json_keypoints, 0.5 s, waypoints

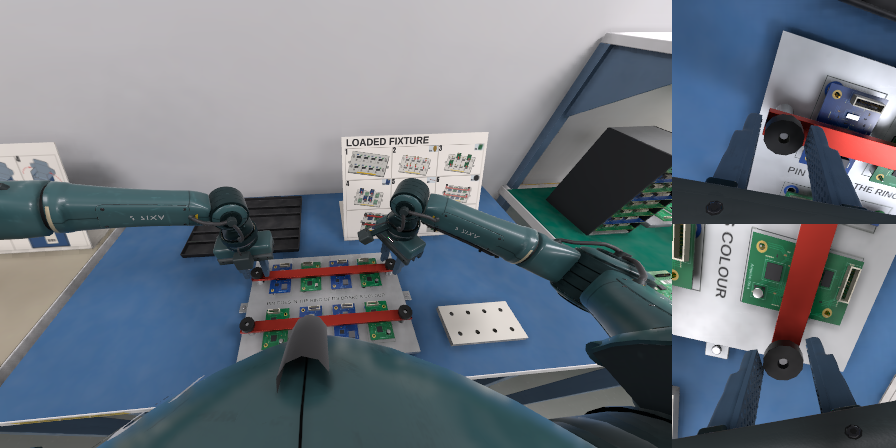R 421 -179 61, 0 0 -100, 90 44 0, 36. L 427 156 62, 0 1 -100, 5 -100 -1, 36. Base. Camera 110 -8 538, 69 -7 -72, -10 -99 0
{"right": {"points": [421.2, -178.8, 181.5, 395.6, -191.5, 61.6, 445.9, -167.0, 61.3]}, "left": {"points": [427.6, 154.6, 182.0, 428.7, 127.7, 61.8, 426.0, 183.6, 62.2]}, "base": [0.0, 0.0, 0.000]}

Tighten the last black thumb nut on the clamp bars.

{"right": {"points": [420.8, -177.9, 181.7, 416.6, -207.1, 62.0, 425.0, -151.8, 61.3]}, "left": {"points": [428.7, 155.2, 181.9, 454.0, 146.3, 61.7, 401.1, 164.8, 62.2]}, "base": [0.1, -0.1, 0.000]}
